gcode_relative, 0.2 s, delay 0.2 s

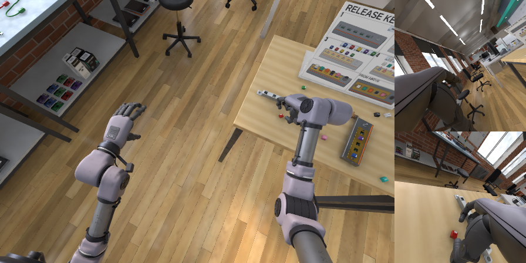R 621 -283 26, 0 0 -100, 90 43 0, 22, tips 15 21 109, 23 72 110, 5 44 74, -11 40 66, -27 38 59. L 428 271 108, 63 -10 -77, -77 5 -63, 96, tips 15 12 123, 26 -105 124, 5 -106 125, -16 -106 122, -40 -102 103. Base. Camera 215 11 683, 36 7 -93, 20 -98 0

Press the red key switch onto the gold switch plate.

T1 G91 G1 X-0.1 Y0.6 Z-5.8 A0.1 B0.1 C-0.8 S13.1
T1 M100 (index) -0.4 -4.1 0.0
